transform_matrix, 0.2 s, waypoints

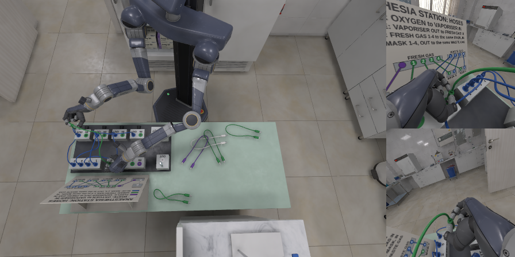R 680 -192 1021, 82 16 -55, 19 -98 0, 3, tips 18 33 107, 18 57 109, 6 45 63, -10 43 56, -22 41 51. L 736 -15 839, 13 -74 -66, -98 -19 1, 3, tips 18 -33 107, 18 -58 108, 6 -45 63, -10 -43 56, -22 -41 51. Base. Camera 719 462 1963, -33 -14 -93, -49 87 4
right matrix: 0.537 0.190 0.822 0.680 0.106 -0.982 0.158 -0.192 0.837 0.002 -0.547 1.021; gripper: 0.003; thumb: 0.018 0.033 0.107; index: 0.018 0.057 0.109; middle: 0.006 0.045 0.063; ring: -0.010 0.043 0.056; little: -0.022 0.041 0.051
left matrix: 0.133 -0.982 0.134 0.736 -0.642 -0.188 -0.743 -0.015 0.755 0.013 -0.655 0.839; gripper: 0.003; thumb: 0.018 -0.033 0.107; index: 0.018 -0.058 0.108; middle: 0.006 -0.045 0.063; ring: -0.010 -0.043 0.056; little: -0.022 -0.041 0.051
base: 0.000 0.000 0.000

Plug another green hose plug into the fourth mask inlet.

right gripper: 0.000; thumb: 0.019 0.050 0.098; index: 0.022 0.040 0.096; middle: 0.006 0.045 0.062; ring: -0.011 0.043 0.056; little: -0.021 0.040 0.052
left matrix: 0.163 -0.981 0.107 0.735 -0.661 -0.189 -0.727 -0.015 0.733 0.048 -0.679 0.834; gripper: 0.000; thumb: 0.020 -0.051 0.096; index: 0.022 -0.041 0.097; middle: 0.007 -0.045 0.063; ring: -0.010 -0.043 0.055; little: -0.021 -0.041 0.051
